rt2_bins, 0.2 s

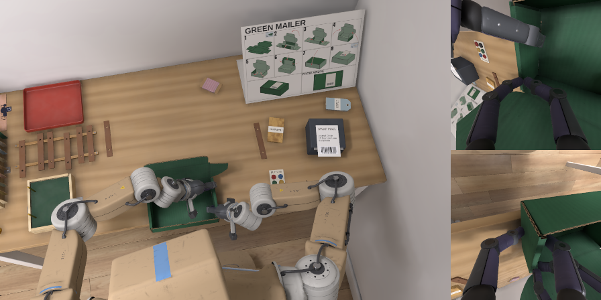R 324 -110 29, 37 32 -87, 3 93 36, 5, tips 0 -9 145, 0 12 145. L 383 -92 79, 19 -51 -84, 2 86 -52, 0, tips 0 4 145, 0 -12 146. Base. Camera 9 -77 1438, 34 -7 -94, -18 -98 0

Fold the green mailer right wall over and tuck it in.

0 128 128 128 128 128 128 255 128 132 126 128 124 125 128 127 130 128 128 128 255 128 127 128 128 130 127 128 128 128
